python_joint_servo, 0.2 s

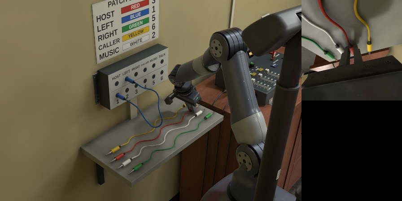R joints 11 36 90 -33 51 96, 502 -184 22, 3 -44 -90, 100 6 0, 13. Torso joints 402. Camera -412 912 953, 62 -58 -53, -68 -73 0
arm.servo_j([0.195, 0.633, 1.579, -0.578, 0.891, 1.680])
arm.gripper.move(0.013)
torso.move(0.402)

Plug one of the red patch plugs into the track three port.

arm.servo_j([0.175, 0.550, 1.610, -0.558, 0.895, 1.561])
arm.gripper.move(0.000)
